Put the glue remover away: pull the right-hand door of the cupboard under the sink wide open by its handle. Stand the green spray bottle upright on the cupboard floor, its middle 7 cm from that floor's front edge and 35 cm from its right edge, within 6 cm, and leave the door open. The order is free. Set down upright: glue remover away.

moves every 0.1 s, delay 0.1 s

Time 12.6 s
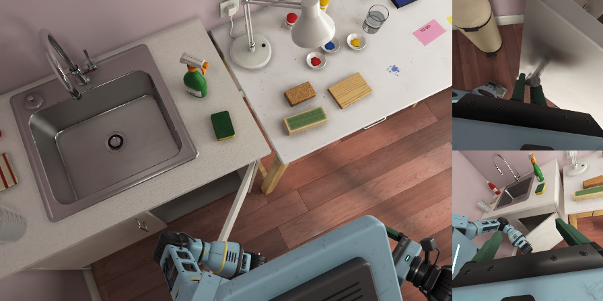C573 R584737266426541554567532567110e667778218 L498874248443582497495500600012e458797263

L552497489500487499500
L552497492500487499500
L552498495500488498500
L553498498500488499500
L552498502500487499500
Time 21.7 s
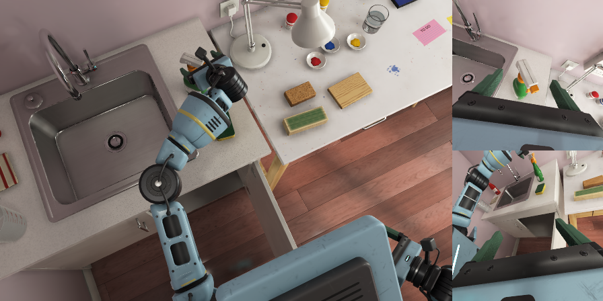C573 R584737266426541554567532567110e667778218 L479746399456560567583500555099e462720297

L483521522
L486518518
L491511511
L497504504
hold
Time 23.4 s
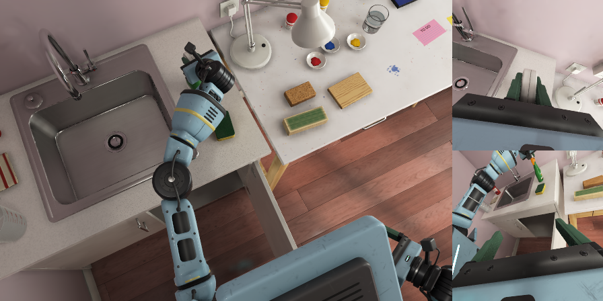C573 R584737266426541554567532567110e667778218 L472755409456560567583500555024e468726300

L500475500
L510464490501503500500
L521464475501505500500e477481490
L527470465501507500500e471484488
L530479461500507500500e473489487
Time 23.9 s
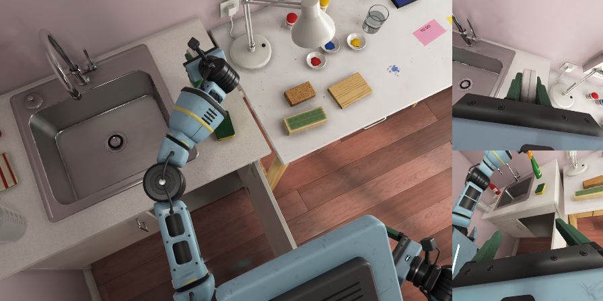C573 R584737266426541554567532567110e666778218 L477741402459560569586500551024e464720298

L532487459500508500500e477492489
L534488458500508499500
L535492456500508499500
L534494456500508500500
L534496456501508500500
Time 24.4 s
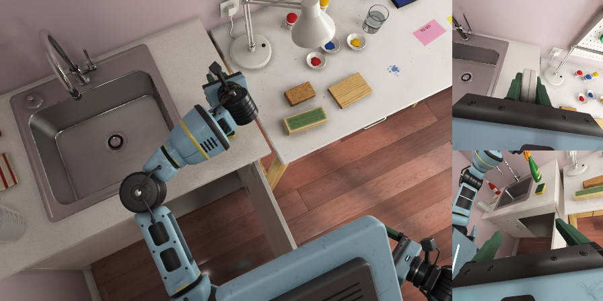C573 R584737266426541554567532567110e666778217 L497735377472560574593500536024e451716292

L533498456501507500500
L534500456500508500500e498495498
L534501456500508500500e501494499
L533503455500508500500e503496501
L533505455500508500500e505497503
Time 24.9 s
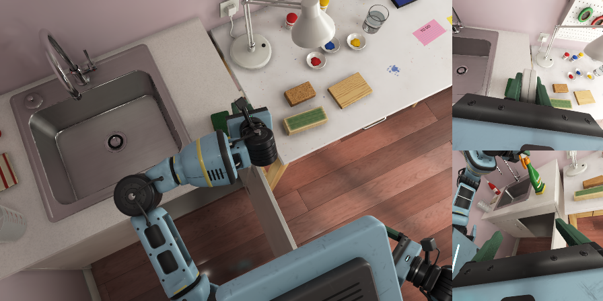C573 R584737266426541554567532567110e666778217 L514735354483560578598500522024e450714291

L532508455500509500500e508497504
L531511456500509500500e510498505
L530516456500509500500e512499506
L528522457500508500500
L523529463500507500500
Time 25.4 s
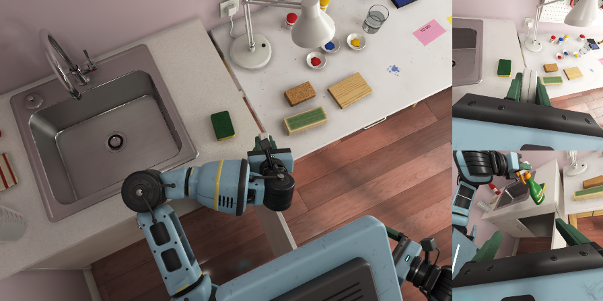C573 R584737266426541554567532567110e667778217 L529742332495560580600500507024e454713293

L517538469499506500500
L509546478
L501550486
L495552492500499500500
L490552495499497500500e500526503
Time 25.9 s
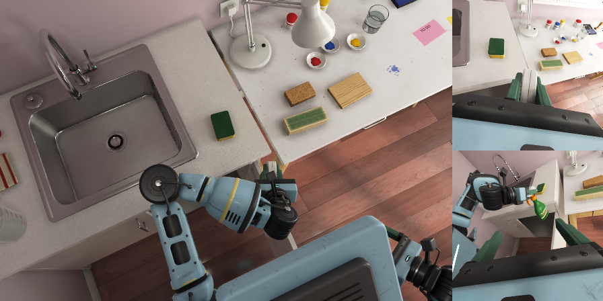C573 R584737266426541554567532567110e667778217 L534768320500559581600499501024e461726298

L485551496499496501500e498524501
L482550495499495501500e497526499
L482549494499494500500e498528498
L482550492499494500500e499528498
L483550491499494501500e502529498
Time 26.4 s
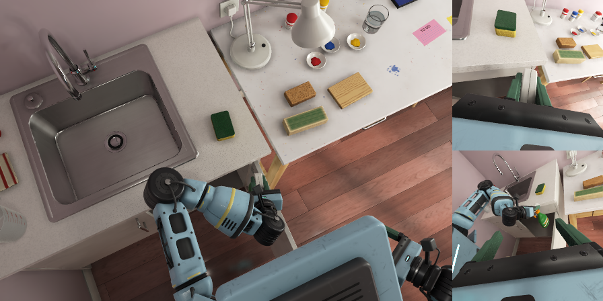C573 R584737266426541554567532567110e667778217 L526793318493559580600499510024e460737298

L485550491499493501500e505529498
L487550492499492500500e507530497
L488551491499492500500e509531496
L489551490499492500500e511532495
L490551490499492500500e513532493
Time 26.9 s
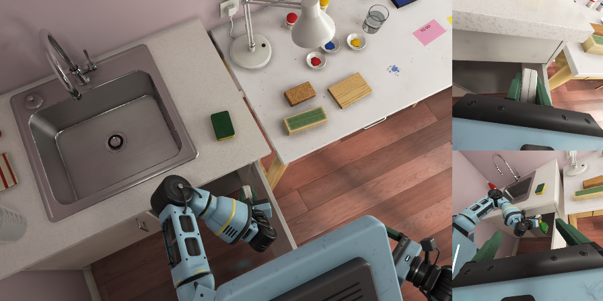C573 R584737266426541554567532567110e667778218 L518825314480560578597500525024e464758296

L491551489499491500500e514533492
L492551488499490500500e515533490
L492551488499490500500e516533488
L493550488500490500500e516532486
L493551487499490500500e517533484
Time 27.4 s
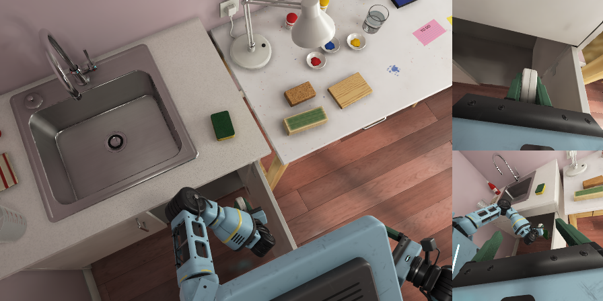C573 R584737266426541554567532567110e667778218 L514850309468560574592499540024e471772291

L494549488499490500500e517531483
L495542489499491500500e516527483
L496533490500493500500e512520485
L498518494
hold
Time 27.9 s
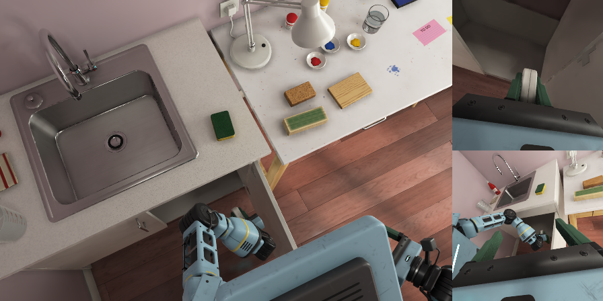C573 R584737266426541554567532567110e667778217 L510874303456559567584500554024e480788282

hold
L500498499
L500499499
R500504500e503502499 L500504498499500500500e496507498
R501512502499499501500e509505498 L500510497e492517495
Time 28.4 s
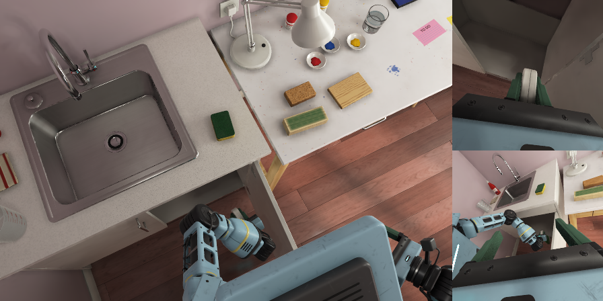C573 R584738266426541554567532567110e666778217 L510874303456560567584500554024e480789281

R502523503497499501500e508516498 L499516496e489525495
R502533505495500502500e503527499 L499519498500500500500e489530495
R501540505495500502500e499535496 L500523499e491532494
R502543505495500502500e498537493 L501525500e493532493
R502537503496500501500e499533495 L501521501e494529495
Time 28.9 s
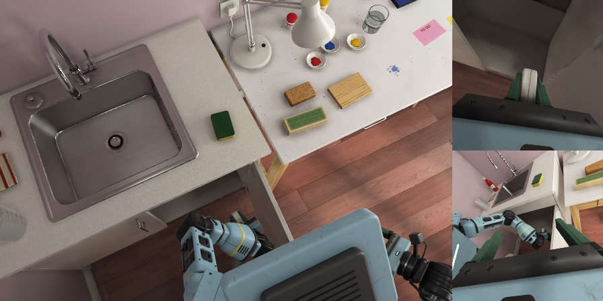C573 R585757269424542550565540565110e669793214 L510887301456561566584501555024e475806277

R501531502497500501500e500528499 L500518500e494525497
R500528502497500501500e500526500 L501518501e495524498
R501526502497500501500e500524501 L501517500e495524498
R501526502497500501500e499524501 L501517500e495524497
R501527501497500501500e499525499 L501519500e496524496
